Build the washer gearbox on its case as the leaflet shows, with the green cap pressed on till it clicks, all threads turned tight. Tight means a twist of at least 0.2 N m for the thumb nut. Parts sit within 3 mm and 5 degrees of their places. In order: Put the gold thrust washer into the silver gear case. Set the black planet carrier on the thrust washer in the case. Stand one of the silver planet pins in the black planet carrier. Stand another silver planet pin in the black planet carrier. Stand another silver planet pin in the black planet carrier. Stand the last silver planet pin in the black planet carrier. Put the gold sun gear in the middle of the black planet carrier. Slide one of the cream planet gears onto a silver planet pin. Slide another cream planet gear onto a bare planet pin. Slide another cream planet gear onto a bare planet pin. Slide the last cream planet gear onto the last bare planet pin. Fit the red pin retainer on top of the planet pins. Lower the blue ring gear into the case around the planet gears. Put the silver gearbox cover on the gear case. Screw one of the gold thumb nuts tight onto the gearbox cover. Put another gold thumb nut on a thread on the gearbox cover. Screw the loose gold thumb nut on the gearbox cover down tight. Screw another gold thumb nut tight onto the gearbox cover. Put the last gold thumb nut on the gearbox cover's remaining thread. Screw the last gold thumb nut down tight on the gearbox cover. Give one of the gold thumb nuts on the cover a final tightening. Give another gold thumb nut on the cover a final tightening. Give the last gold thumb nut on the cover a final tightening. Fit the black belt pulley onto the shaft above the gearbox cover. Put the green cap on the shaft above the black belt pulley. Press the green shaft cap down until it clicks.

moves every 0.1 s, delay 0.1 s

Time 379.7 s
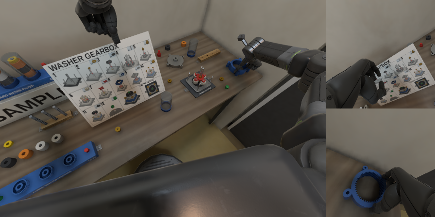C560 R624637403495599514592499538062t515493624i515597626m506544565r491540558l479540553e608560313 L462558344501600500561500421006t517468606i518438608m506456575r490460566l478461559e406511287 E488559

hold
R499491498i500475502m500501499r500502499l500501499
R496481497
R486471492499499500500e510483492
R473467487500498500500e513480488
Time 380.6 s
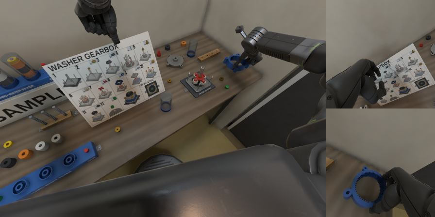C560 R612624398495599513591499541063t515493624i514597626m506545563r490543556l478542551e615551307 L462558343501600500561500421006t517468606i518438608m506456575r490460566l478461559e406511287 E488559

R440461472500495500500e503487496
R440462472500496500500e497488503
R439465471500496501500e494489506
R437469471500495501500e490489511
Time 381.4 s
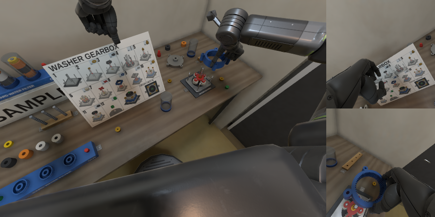C560 R568600376493599512585500552063t515493624i514597626m506545563r490543556l478542551e611543311 L462558344501600500561500421006t517468606i518438608m506456575r490460566l478461559e406511287 E488559

R479520490e490506510
R491527495e496510505
R498530497e498512503
R499525499e499510502
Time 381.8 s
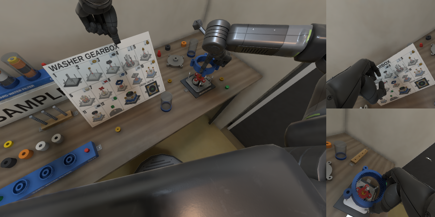C560 R556606370493599512584499555062t515494624i514597626m506545563r490543556l478542551e607545315 L462558344501600500561500421006t517468606i518438608m506456575r490460566l478461559e407511287 E488559

R499516499e500507501
R499505499e499503501
Re500499500
hold
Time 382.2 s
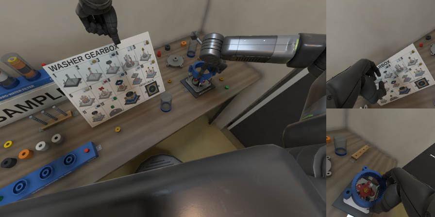C560 R556613370493599512584500555062t515494624i514597626m506545563r490543556l478542551e606548315 L462558344501600500561500421006t517468606i518438608m506456575r490460566l478461559e406511287 E488559

hold
R500502498501500501500
R501505498502501502500
R500506498502501502500
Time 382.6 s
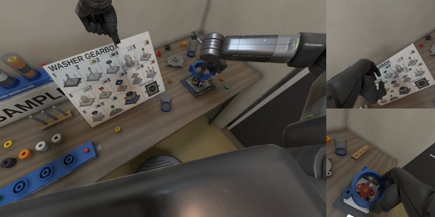C560 R556613370492599512584500555062t515494624i514597626m506545563r490543556l478542551e606547315 L462558344501600500561500421006t517468606i518438608m506456575r490460566l478461559e406511287 E488559

R500503499
R499503499501500500500t502540499i502477502
R499503498
hold
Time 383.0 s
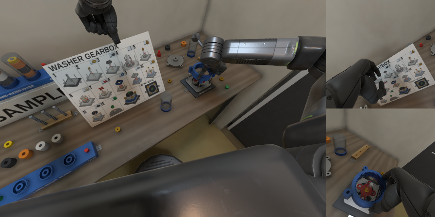C560 R556615370491599514584500554062t515494624i514597626m506545563r490543556l478542551e607549315 L462558344501600500561500421006t517468606i518438608m506456575r490460566l478461559e406511287 E488559

hold
R499498499
hold
hold
R499501499
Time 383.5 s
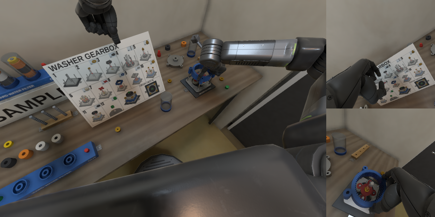C560 R556617370491599514584500554062t515494624i516597626m506545563r490543556l478542551e607549315 L462558344501600500561500421006t517468606i518438608m506456575r490460566l478461559e406511287 E488559

R499504499
R499509499
R499511499
R499516499
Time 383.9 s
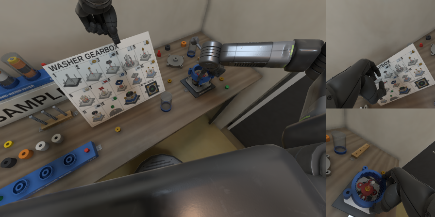C560 R556619370491599514584500554062t515494624i515597626m506545563r490543556l478542551e607550315 L462558344501600500561500421006t517468606i518438608m506456575r490460566l478461559e406511287 E488559

R499519499
R499520499
R500518499
R500514499
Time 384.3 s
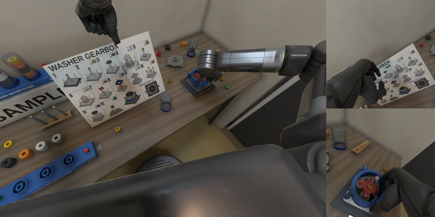C560 R556627370491599514584500554062t515494624i515597626m506545563r490543556l478542551e605553316 L462558344501600500561500421006t517468606i518438608m506456575r490460566l478461559e406511287 E488559

R499510499e499502501
R499506499e499500501
R500504499e499500501
hold
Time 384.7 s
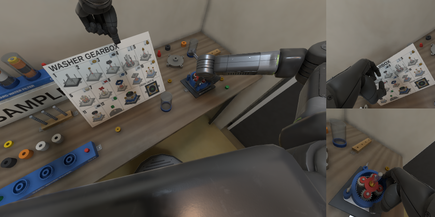C560 R556631370491599514584500554062t515494624i515597626m506545563r490543556l478542551e604555317 L462558344501600500561500421006t517468606i518438608m506456575r490460566l478461559e406511287 E488559

Rt502541499i501478502
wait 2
R500500498t501531501i500484502
Rt500510501i500495501
R500501498t500499500i500501500
Rt500499500i500501500
Rt500499500i500502499
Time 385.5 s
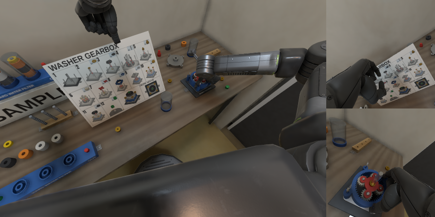C560 R556631370491599514584500554064t516493624i515598626m506545563r490543556l478542551e604555317 L462558344501600500561500421006t517468606i518438608m506456575r490460566l478461559e407511287 E488559

R500498499t499499500i500502499
R500490499t499498500i500502499
R499480499i500503499
R499468499i500504499
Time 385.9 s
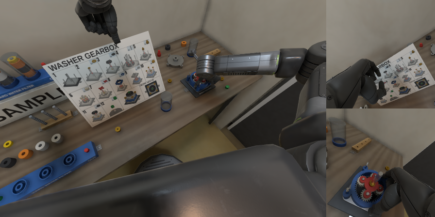C560 R556631370491599514584500554068t517489623i515598626m506545563r490543556l478542551e605555317 L462558344501600500561500421006t517468606i518438608m506456575r490460566l478461559e407511287 E488559

R499462499i500504499
R499464499t499499500m500499505r500499502l500499501e505484496
R499471499i500503499m500499506r500498506l501498505
R499482499t499500500m500500506r500499504l500499504
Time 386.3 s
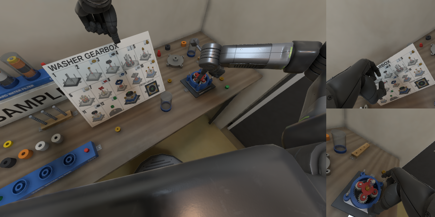C560 R556618370491599514584500554069t515488623i515601625m506545564r490543556l478541551e607550315 L462558344501600500561500421006t517468606i518438608m506456575r490460566l478461559e406511287 E488559

Rt500501500m500500506l500499503
Ri500502499m500499505r500500502l500500502
hold
Ri500503499r500500502l501500502
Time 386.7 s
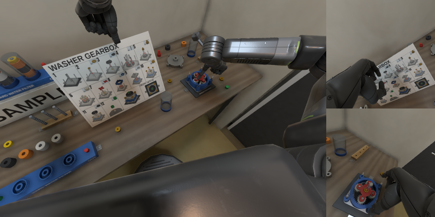C560 R556614370491599514584500554069t515489623i515601625m506544572r490541561l478540556e607548315 L462558344501600500561500421006t517468606i518438608m506456575r490460566l478461559e406511287 E488559

Rm500500501r500500502
R498498501t500509501i500497500r500499504l501499503
R494496506501497500500t500514501i500490500r500499503
R489494514501494501500t500515501i500490500
